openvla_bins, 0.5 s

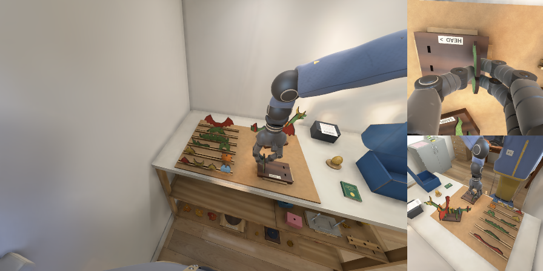R 290 113 643, 9 78 63, -95 -11 28, 0, tips 0 -10 176, 15 12 177, -15 12 177. Base. Camera 580, 0 -77 -64

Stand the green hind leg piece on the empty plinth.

135 134 129 135 111 148 0 128 128 128 128 128 128 128 128 128 128 128 128
